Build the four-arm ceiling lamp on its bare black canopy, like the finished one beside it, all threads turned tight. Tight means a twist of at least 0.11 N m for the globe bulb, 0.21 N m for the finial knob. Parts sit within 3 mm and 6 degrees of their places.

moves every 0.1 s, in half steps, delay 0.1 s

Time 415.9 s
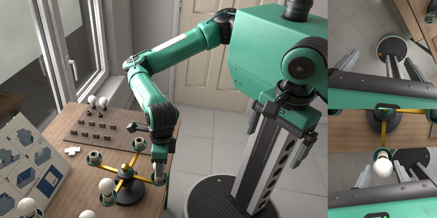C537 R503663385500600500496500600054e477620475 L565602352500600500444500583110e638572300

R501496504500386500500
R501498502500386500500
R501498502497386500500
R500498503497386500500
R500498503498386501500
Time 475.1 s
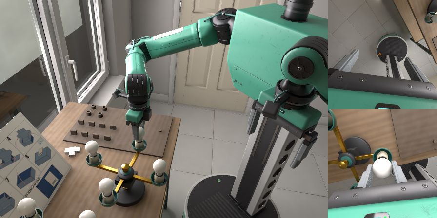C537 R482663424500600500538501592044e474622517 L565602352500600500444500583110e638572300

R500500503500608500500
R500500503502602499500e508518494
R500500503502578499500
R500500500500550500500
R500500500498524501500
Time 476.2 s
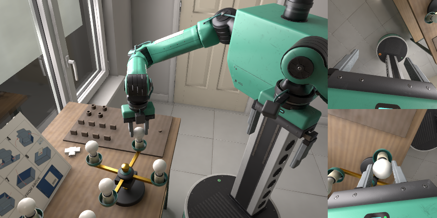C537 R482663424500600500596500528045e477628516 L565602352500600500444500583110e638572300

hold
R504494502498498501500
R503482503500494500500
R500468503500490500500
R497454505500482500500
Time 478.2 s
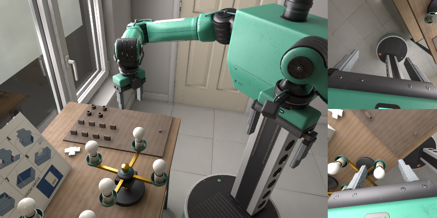C537 R473641442500600500571500571076e473606534 L565602352500600500444500583110e638572300

hold
hold
hold
hold
hold
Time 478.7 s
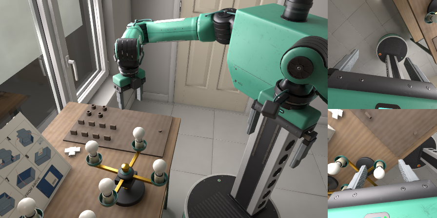C537 R473641442500600500571500571076e473606534 L565602352500600500444500583110e638572300

done
